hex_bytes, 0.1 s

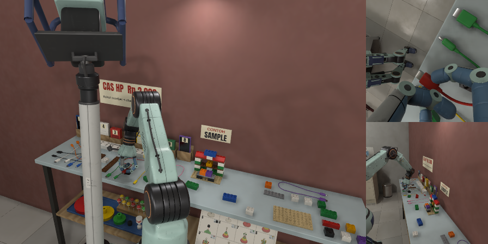R -274 778 1130, -14 94 -29, 38 33 87, 24, tips 0 28 101, 15 6 131, -15 6 130. Base. Camera 829, 1 39 92, 100 -4 0

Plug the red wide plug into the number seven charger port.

83883575F6CD8177D2EEF800800800800800800800800800800800800
